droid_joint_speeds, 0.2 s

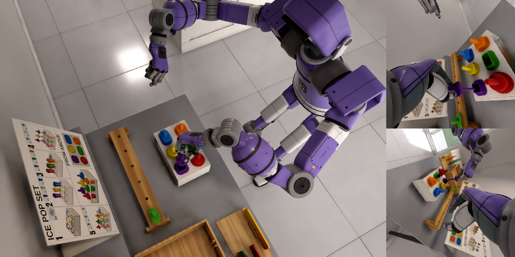R joints 83 57 -35 94 94 -70 -78, 591 -253 242, 61 1 -79, -1 100 0, 15, tips 15 26 124, 15 68 126, 6 44 74, -10 40 66. L joints 84 27 -45 104 42 -78 -23, 611 68 200, 51 25 -82, -43 90 0, 3, tips 15 -33 124, 16 -57 125, 7 -45 62, -10 -43 56. Torso joints 425. Base. Camera 788 426 1234, -23 -38 -90, -89 45 3

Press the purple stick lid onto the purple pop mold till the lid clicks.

[0.00, 0.00, 0.00, 0.00, 0.00, 0.00, 0.00, 0.84, 0.000, 0.000, 0.000, 0.000, 0.000, 0.000, 0.000, 0.000, 0.000, 0.000, 0.000, 0.000, 0.00, 0.01, 0.00, 0.01, 0.00, 0.00, 0.00, 1.00, 0.000, 0.000, 0.000, 0.000, 0.000, 0.000, 0.000, 0.000, 0.000, 0.000, 0.000, 0.000, 0.000, 0.000, 0.000, 0.00]
